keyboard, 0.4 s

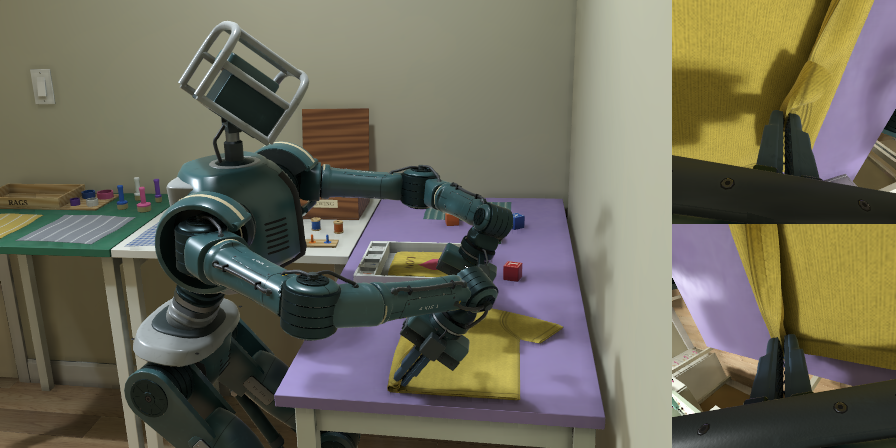R 86 690 1257, -58 81 12, 79 59 -16, 4. L 192 672 1507, -44 89 10, -87 -45 19, 4. Base. Camera 1497, -1 31 95, 100 5 0

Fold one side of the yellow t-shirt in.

R> d3 f4 i1 j4 x4 L> d8 f16 s2 i1 j2 z2
